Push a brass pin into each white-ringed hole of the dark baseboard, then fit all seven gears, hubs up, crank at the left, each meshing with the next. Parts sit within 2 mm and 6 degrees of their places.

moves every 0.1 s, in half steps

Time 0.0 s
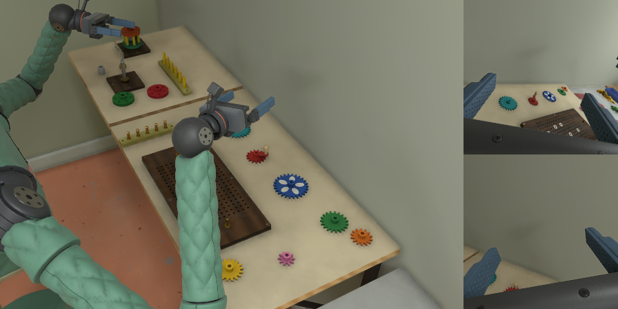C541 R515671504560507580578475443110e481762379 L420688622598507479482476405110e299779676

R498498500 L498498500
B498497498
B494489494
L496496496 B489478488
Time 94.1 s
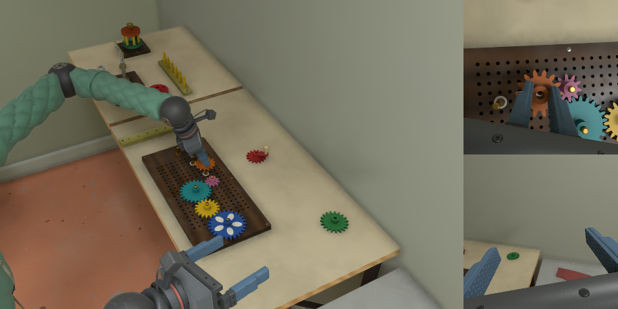C541 R507671386578507563562475426110e445762273 L484760546538592508521500402020e361730614

L498502498
L498506498500498500500
L498512498
L498516500
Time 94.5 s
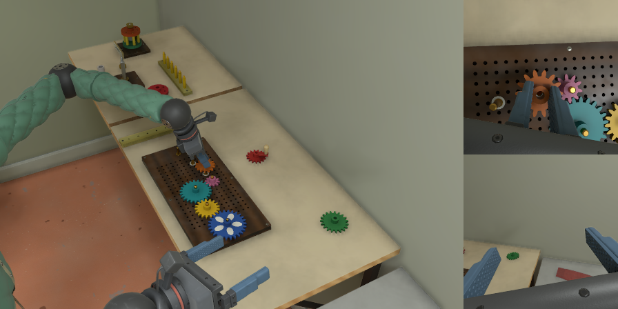C541 R507671386578507563562475426110e444762273 L484762546538592509521500402020e362730614

L498522502
L498526502
L498528502
L496522500
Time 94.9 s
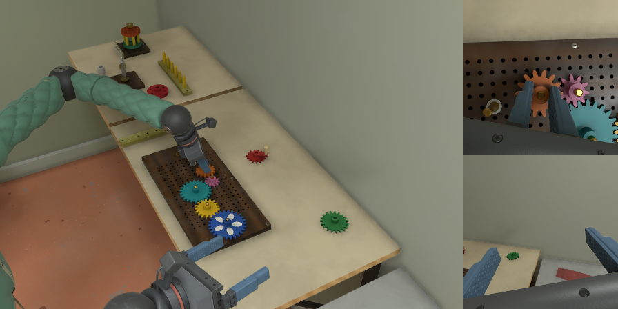C541 R507671386578507563562475426110e444762273 L484768546538592508521500402020e361733614

L496512500
hold
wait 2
L498498502500500500510
L498498502500500500509
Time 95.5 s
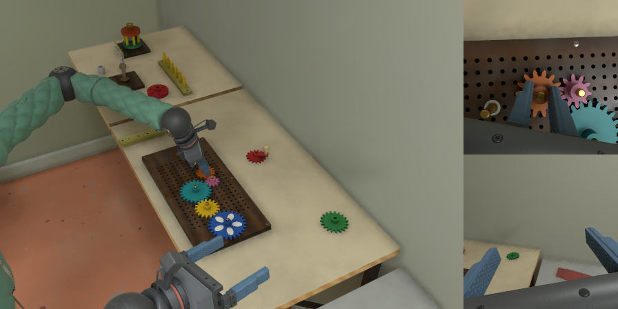C541 R507671386578507563562475426110e444762273 L484769546538592509521500402020e361733614

hold
hold
L498486500
L498462500
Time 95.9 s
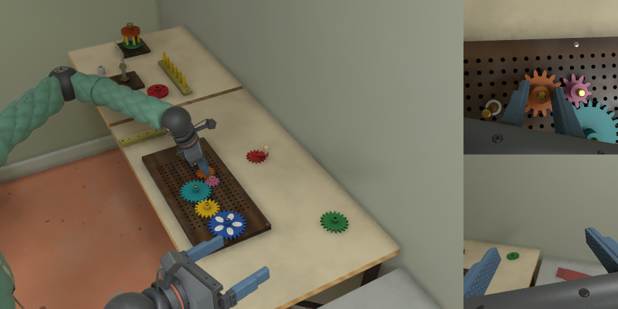C541 R507671386578507563562475426110e444762273 L484768546538592509521500402029e361733614

L511440493500500500513
L534430482
L564442467500502500500e584482471
L588470455e601490461
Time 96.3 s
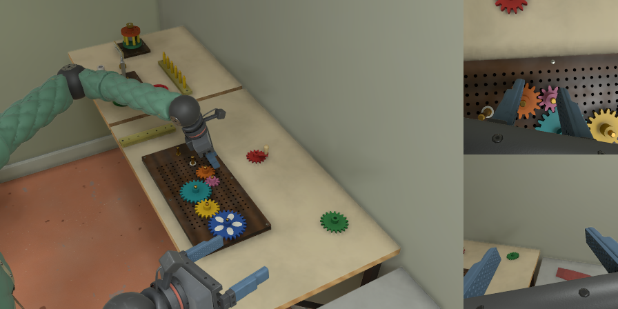C541 R507671386578507563562475426110e444762273 L493756541538592508521500402042e370729611

L596496450500502500500e608500452
L600506449500502502500
L600506451
L598506451500502500500
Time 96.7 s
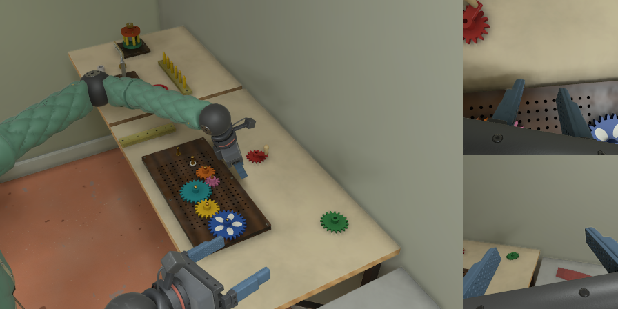C541 R508671386578507563562476426110e445762273 L514758531536593508520500402042e390729601

L600508451
L600506451500502498500
L598508453500502500500
L598508453500504500500
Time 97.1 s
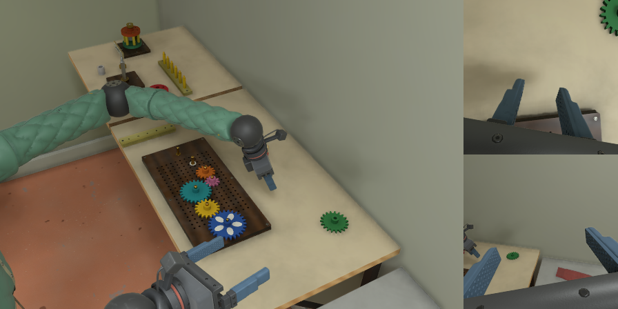C541 R508671386578507563562475426110e445762273 L535760521535593507518500402042e409730588

L598508453
L600508453500502498500
L600508453500502500500
L598506453
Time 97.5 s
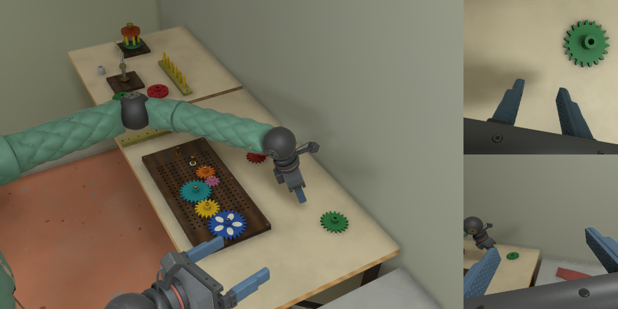C541 R508671386578507563562476426110e445762273 L556762510535594506516500401042e425730571

L596506452500502498500
L598508453500502498500
L583510463
L560510470
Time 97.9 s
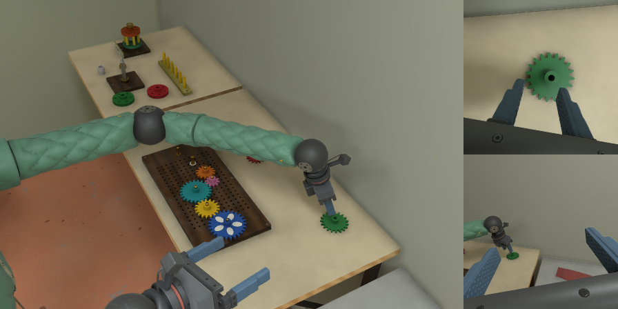C541 R508671386578507563562476426110e445762273 L575765501535594506515500401042e439728552

L534508486
hold
hold
hold
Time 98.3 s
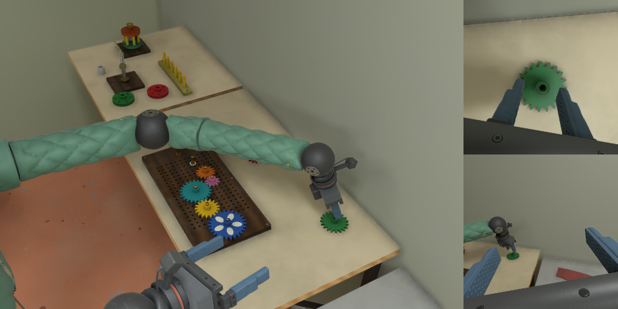C541 R507671386578507563562475426110e445762273 L578765500535593506515500401042e442728547

L498498502
L500504498500500500494
L504516496
L505526494
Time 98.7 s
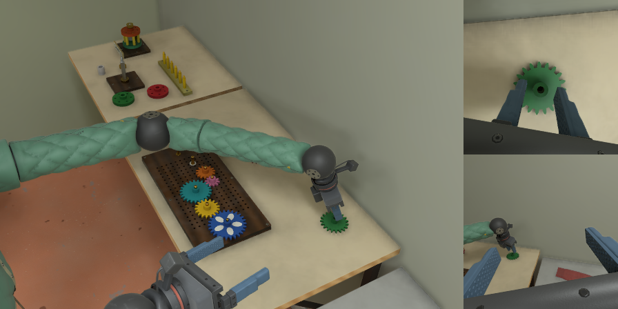C541 R507671386578507563562475426110e445762273 L579768499535593506515500401036e442729546

L504528496
L500524498
L498520500
L496514502
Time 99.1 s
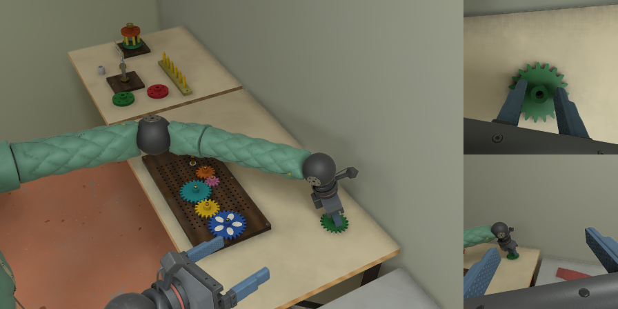C541 R507671386578507563562475426110e445762273 L579774499535593506515500401036e443732545

hold
hold
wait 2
L498496502500502500464
hold
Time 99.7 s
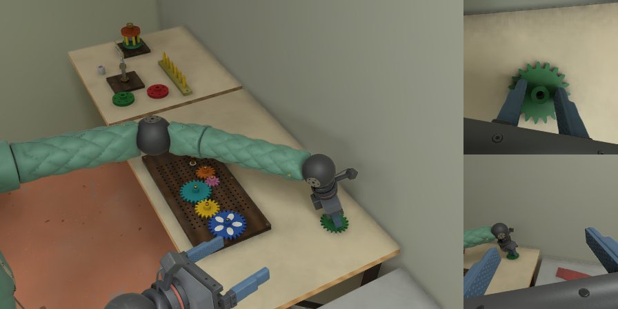C541 R507671386578507563562475426110e445762273 L579774499535593506515501401031e443732545

hold
hold
L498492500
L496474500
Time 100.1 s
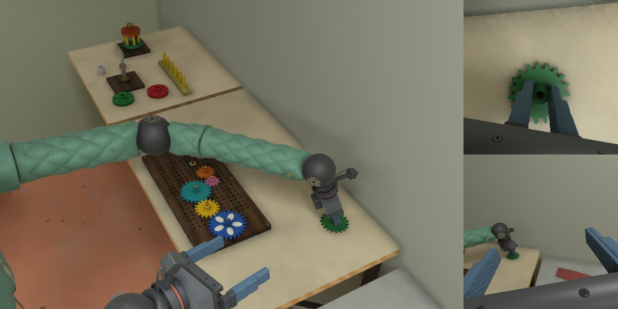C541 R507671386578507563562475426110e445762273 L579774499535593506514501401021e443732545

L494450501
L477424511498496500500
L457414525498494500500
L429434542500490500500
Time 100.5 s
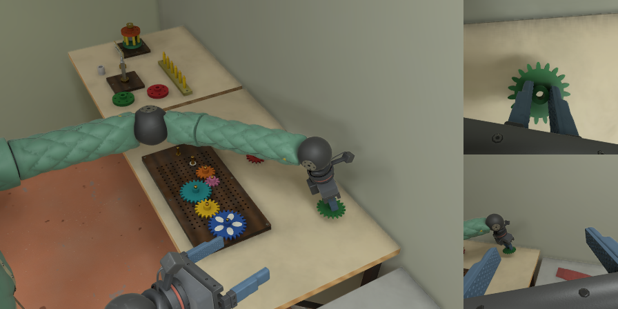C541 R507671386578507563562475426110e445762273 L574759502535593506517500401021e440726549

L410464552500488500500
L399486557500486500500
L397494557500486502500
L397496557500486502500
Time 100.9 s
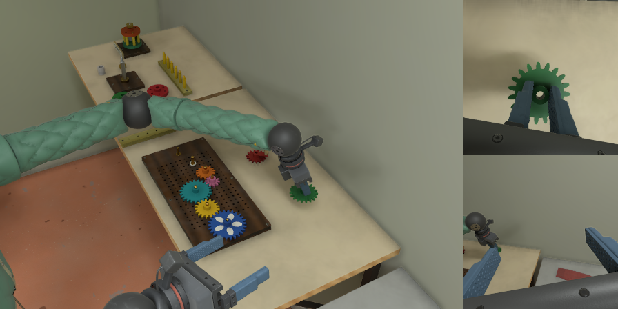C541 R507671386578507563562475426110e445762273 L554757513535593510527500404021e428726568

L397496557500486502500
L399496557500486502500
L395496559500486502500
L395496559500486502500e428506564
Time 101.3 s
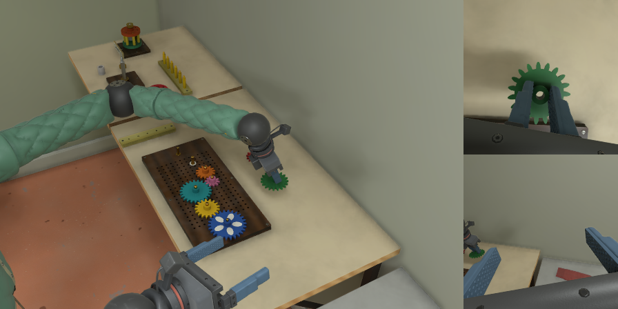C541 R507671386578507563562475426110e445762273 L533756524534593514536501407021e413728584

L397496559500486502500e425502562
L397496559500486502500
L395496557500486502500
L397498557500486502500
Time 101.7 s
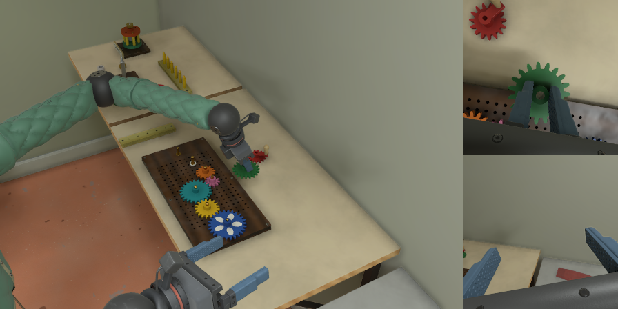C541 R507671386578507563562475426110e444762272 L513755536532593517545501411021e396727597

L397496557500486500500
L397496557500486500500
L397496557498486502500
L399496559498486502500
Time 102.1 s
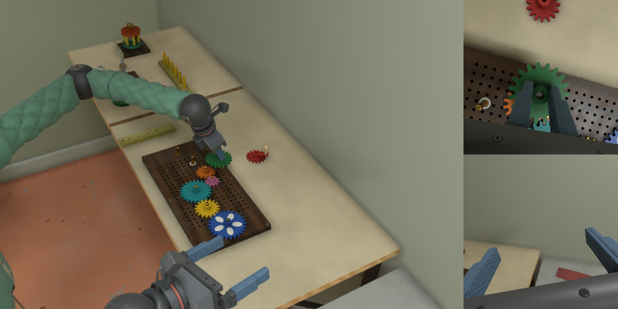C541 R507671386578507563562475426110e444762272 L492755548530593519554500416021e377728608

L401498557500488502500
L406508552500490500500
L416518545500494500500e421500523
L446526530500496502500
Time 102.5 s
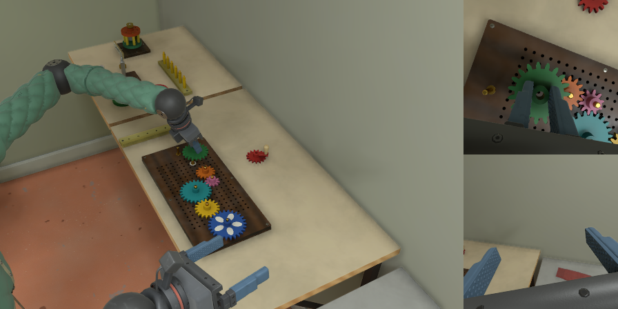C541 R507671386578507563562475426110e444762272 L474757558529593522559501419021e357728615

L476524513
L496516502
L498506500
hold
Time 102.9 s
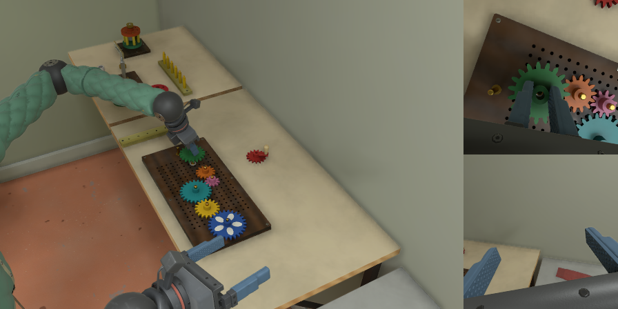C541 R508671386578507563562475426110e444762273 L473761559528594521559501419021e354728616

hold
hold
hold
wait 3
L500502498500502498500
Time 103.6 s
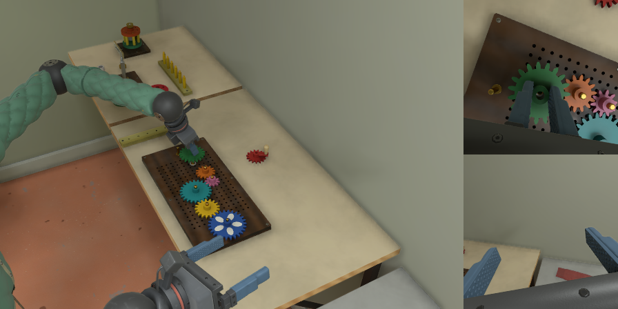C541 R507671386578507563562475426110e444762272 L473760559528594521559501419021e353728616

L500506498
L498512498500502500500
L498514500
L498522500
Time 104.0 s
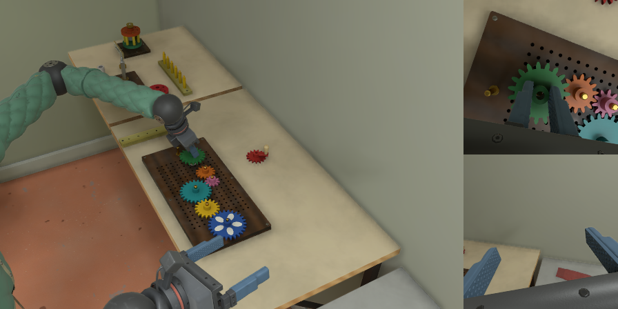C541 R507671386578507563562475426110e444762272 L473763558529593521558501418021e353729616

L498528500
L498528500
L498522500
L498512500
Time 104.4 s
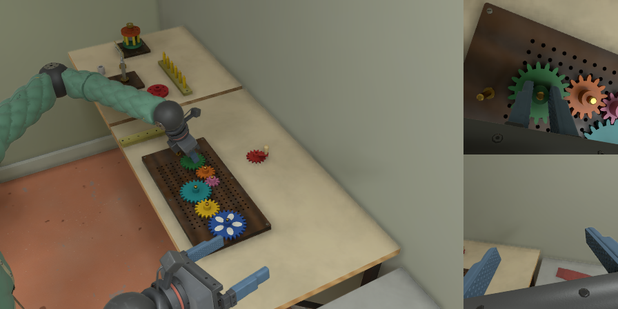C541 R507671386578507563562475426110e444762272 L473769558529593521558501418021e353732616

hold
hold
L498498500500500500510
L498498500500500500508
hold
